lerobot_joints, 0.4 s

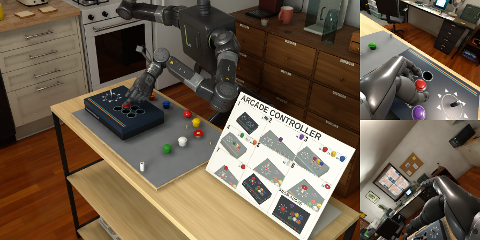R joints 95 52 -25 133 -116 70 -53, 396 -114 468, 34 94 -3, 93 -33 16, 96, tips 15 -12 123, 21 106 124, 4 106 125, -13 107 122, -28 104 102. L joints 66 54 -49 123 29 -96 129, 563 272 99, 63 -33 -71, -41 -91 5, 29, tips 14 -16 124, 15 -75 126, 7 -44 65, -10 -42 58, -22 -41 52. Torso joints 199. Camera 1039 1645 909, -39 -75 -54, -89 46 0
{"right_j1.pos": 94.6, "right_j2.pos": 51.8, "right_j3.pos": -24.8, "right_j4.pos": 132.5, "right_j5.pos": -115.8, "right_j6.pos": 70.3, "right_j7.pos": -52.5, "right_grip.pos": 100, "right_thumb_x.pos": 14.9, "right_thumb_y.pos": -12.0, "right_thumb_z.pos": 123.1, "right_index_x.pos": 21.1, "right_index_y.pos": 105.6, "right_index_z.pos": 124.2, "right_middle_x.pos": 4.0, "right_middle_y.pos": 106.3, "right_middle_z.pos": 125.3, "right_ring_x.pos": -12.5, "right_ring_y.pos": 106.7, "right_ring_z.pos": 121.6, "right_little_x.pos": -28.1, "right_little_y.pos": 104.4, "right_little_z.pos": 102.2, "left_j1.pos": 65.9, "left_j2.pos": 54.1, "left_j3.pos": -48.6, "left_j4.pos": 122.8, "left_j5.pos": 28.7, "left_j6.pos": -96.1, "left_j7.pos": 129.3, "left_grip.pos": 30, "left_thumb_x.pos": 14.4, "left_thumb_y.pos": -16.0, "left_thumb_z.pos": 124.4, "left_index_x.pos": 15.2, "left_index_y.pos": -74.9, "left_index_z.pos": 125.6, "left_middle_x.pos": 6.9, "left_middle_y.pos": -44.4, "left_middle_z.pos": 65.2, "left_ring_x.pos": -10.4, "left_ring_y.pos": -41.8, "left_ring_z.pos": 57.5, "left_little_x.pos": -22.0, "left_little_y.pos": -40.9, "left_little_z.pos": 51.9, "t1.pos": 198.5}

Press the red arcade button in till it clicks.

{"right_j1.pos": 94.6, "right_j2.pos": 51.8, "right_j3.pos": -24.9, "right_j4.pos": 132.5, "right_j5.pos": -115.8, "right_j6.pos": 70.2, "right_j7.pos": -52.5, "right_grip.pos": 100, "right_thumb_x.pos": 14.9, "right_thumb_y.pos": -12.0, "right_thumb_z.pos": 123.1, "right_index_x.pos": 21.1, "right_index_y.pos": 105.6, "right_index_z.pos": 124.3, "right_middle_x.pos": 3.9, "right_middle_y.pos": 106.3, "right_middle_z.pos": 125.3, "right_ring_x.pos": -12.6, "right_ring_y.pos": 106.7, "right_ring_z.pos": 121.6, "right_little_x.pos": -28.2, "right_little_y.pos": 104.3, "right_little_z.pos": 102.2, "left_j1.pos": 64.9, "left_j2.pos": 52.2, "left_j3.pos": -44.4, "left_j4.pos": 122.8, "left_j5.pos": 37.4, "left_j6.pos": -97.6, "left_j7.pos": 133.5, "left_grip.pos": 35, "left_thumb_x.pos": 14.5, "left_thumb_y.pos": -12.7, "left_thumb_z.pos": 124.4, "left_index_x.pos": 15.2, "left_index_y.pos": -79.1, "left_index_z.pos": 125.6, "left_middle_x.pos": 6.3, "left_middle_y.pos": -44.1, "left_middle_z.pos": 73.0, "left_ring_x.pos": -10.4, "left_ring_y.pos": -39.9, "left_ring_z.pos": 64.6, "left_little_x.pos": -21.6, "left_little_y.pos": -39.8, "left_little_z.pos": 57.0, "t1.pos": 198.8}
